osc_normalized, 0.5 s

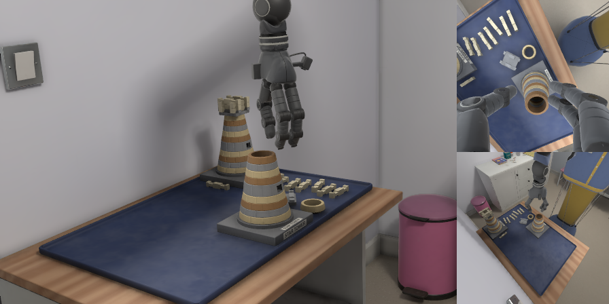R 625 -104 205, 0 0 -100, -82 57 0, 61, tips 0 -43 176, 15 41 178, -15 41 178. Base. Camera -23 945 515, 58 -77 -27, -81 -58 -7

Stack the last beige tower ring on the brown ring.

[-0.038, -0.113, -0.163, 0.010, -0.002, 0.544, 0.19, 0.000, 0.000, 0.000, 0.000, 0.000, 0.000, 0.000, 0.000, 0.000, 0.000, 0.000, 0.000]
